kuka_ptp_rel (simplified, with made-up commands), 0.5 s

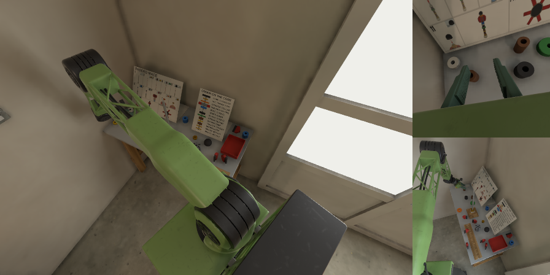R joints -2 77 77 -79 47 -37, 1038 -147 95, 20 -71 -67, -96 -28 1, 49. Torso joints 873. Base. Camera -7 143 1066, 43 -42 -80, -70 -71 0

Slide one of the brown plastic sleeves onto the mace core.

PTP_REL {A1 -0.39, A2 2.87, A3 -7.56, A4 4.51, A5 1.20, A6 -6.15}
